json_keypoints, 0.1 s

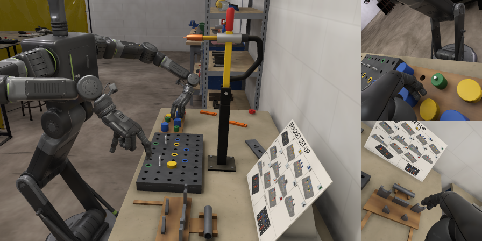R 461 -381 222, 0 0 -100, 100 0 0, 96, tips 15 -12 123, 24 105 124, 6 106 125, -10 40 66, -22 39 60. L 375 433 12, 0 0 -100, 45 89 0, 45, tips 15 -17 124, 23 -77 125, 6 -77 125, -10 -41 66, -21 -39 60. Base. Camera 834 -1127 670, -25 89 -39, 96 28 0
{"right": {"points": [461.7, -380.5, 342.2, 403.3, -380.7, 222.4, 519.3, -380.7, 222.0], "thumb": [15.1, -12.3, 123.0], "index": [23.9, 105.4, 124.4], "middle": [5.9, 106.3, 125.3], "ring": [-9.9, 40.0, 66.0], "little": [-21.6, 38.6, 59.9]}, "left": {"points": [375.7, 432.4, 132.2, 389.9, 461.8, 12.2, 360.5, 403.4, 12.2], "thumb": [14.8, -16.8, 124.4], "index": [23.4, -77.5, 125.4], "middle": [6.4, -77.0, 125.0], "ring": [-9.6, -40.7, 66.2], "little": [-21.3, -38.8, 59.6]}, "base": [0.0, 0.0, 0.000]}

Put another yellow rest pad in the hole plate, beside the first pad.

{"right": {"points": [461.5, -380.3, 342.3, 403.1, -380.5, 222.5, 519.1, -380.5, 222.2], "thumb": [14.9, -12.0, 123.1], "index": [23.1, 105.6, 124.2], "middle": [6.0, 106.3, 125.3], "ring": [-9.5, 40.4, 65.6], "little": [-21.3, 38.6, 59.7]}, "left": {"points": [375.6, 431.7, 117.3, 388.8, 458.8, -2.7, 361.8, 405.2, -2.8], "thumb": [14.8, -20.8, 124.3], "index": [23.4, -73.5, 125.4], "middle": [6.4, -73.5, 125.0], "ring": [-9.6, -40.6, 65.8], "little": [-20.7, -38.9, 59.6]}, "base": [0.0, 0.1, 0.000]}
